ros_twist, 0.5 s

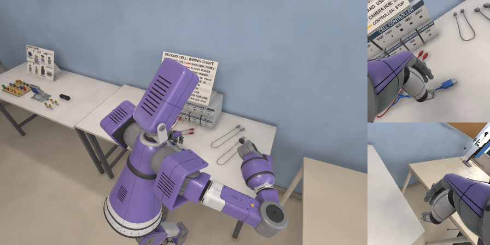R 466 -306 193, 7 6 -100, 78 -62 2, 25, tips 15 27 124, 24 67 125, 7 66 125, -10 41 66. L 354 192 54, 5 -10 -99, -95 -30 -2, 25, tips 15 -27 124, 23 -67 126, 6 -67 125, -10 -40 66. Base. Camera -219 -502 1113, 48 54 -69, 72 -69 -3

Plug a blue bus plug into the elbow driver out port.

right_twist: {linear: {x: 0.000, y: 0.000, z: 0.000}, angular: {x: 0.00, y: 0.00, z: 0.00}}
right_gripper: {position: 0.026}
right_thumb: {thumb_x: 0.000, thumb_y: 0.000, thumb_z: 0.000}
right_index: {index_x: 0.000, index_y: 0.000, index_z: 0.000}
right_middle: {middle_x: 0.000, middle_y: 0.000, middle_z: 0.000}
right_ring: {ring_x: 0.000, ring_y: 0.000, ring_z: 0.000}
left_twist: {linear: {x: 0.020, y: -0.052, z: -0.076}, angular: {x: 0.00, y: 0.00, z: -0.07}}
left_gripper: {position: 0.025}
left_thumb: {thumb_x: 0.000, thumb_y: 0.000, thumb_z: 0.000}
left_index: {index_x: 0.000, index_y: 0.000, index_z: 0.000}
left_middle: {middle_x: 0.000, middle_y: 0.000, middle_z: 0.000}
left_ring: {ring_x: 0.000, ring_y: 0.000, ring_z: 0.000}
cmd_vel: {linear: {x: 0.000, y: 0.000}, angular: {z: 0.000}}
